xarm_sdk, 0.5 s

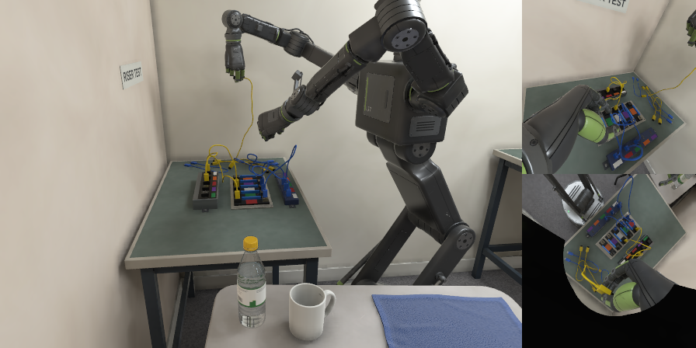R 486 -447 421, -4 -68 -73, -1 73 -68, 7, tips 15 36 125, 24 59 125, 6 58 126, -10 43 56, -22 42 51. L 452 -33 282, -29 -69 -67, -94 33 6, 15, tips 15 -26 124, 15 -68 125, 7 -43 74, -10 -40 66, -22 -39 60. Base. Camera 757 1037 553, -23 -91 -35, -97 24 -1
right.set_servo_cartesian([485.8, -446.5, 421.5, -136.9, -2.2, 178.9])
right.set_gripper_position(66)
right.move_thumb(15.0, 36.4, 124.6)
right.move_index(24.1, 59.4, 125.4)
right.move_middle(6.2, 58.4, 125.6)
right.move_ring(-10.0, 42.5, 56.0)
right.move_little(-21.9, 41.8, 50.8)
left.set_servo_cartesian([452.1, -33.3, 281.7, 174.8, -48.1, -105.6])
left.set_gripper_position(132)
left.move_thumb(15.2, -25.7, 124.1)
left.move_index(15.2, -67.9, 125.2)
left.move_middle(6.6, -43.3, 74.4)
left.move_ring(-10.0, -40.1, 66.0)
left.move_little(-21.6, -39.0, 59.6)
base.move(0.0, 0.0, 0.0)

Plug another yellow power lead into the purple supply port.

right.set_servo_cartesian([484.0, -428.8, 505.2, -125.2, 19.9, 183.9])
right.set_gripper_position(0)
right.move_thumb(15.9, 49.2, 120.2)
right.move_index(23.0, 53.5, 123.5)
right.move_middle(5.5, 52.1, 122.3)
right.move_ring(-10.4, 42.0, 56.6)
right.move_little(-21.5, 41.8, 50.7)
left.set_servo_cartesian([451.3, -33.1, 281.6, 174.8, -48.1, -105.6])
left.set_gripper_position(134)
left.move_thumb(15.4, -25.5, 124.2)
left.move_index(15.1, -68.1, 125.2)
left.move_middle(6.6, -43.2, 73.8)
left.move_little(-21.4, -39.0, 59.7)
base.move(0.0, -0.1, 0.0)
